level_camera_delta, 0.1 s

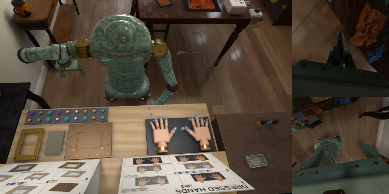R -398 852 595, 1 100 6, -100 1 -6, 110. L 36 1463 498, -31 93 -21, -70 -37 -60, 24. Base. Camera 1682, 5 88 47, 100 -5 0

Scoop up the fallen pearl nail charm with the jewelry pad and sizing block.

R500500500 L499502500500500500490 B500500500
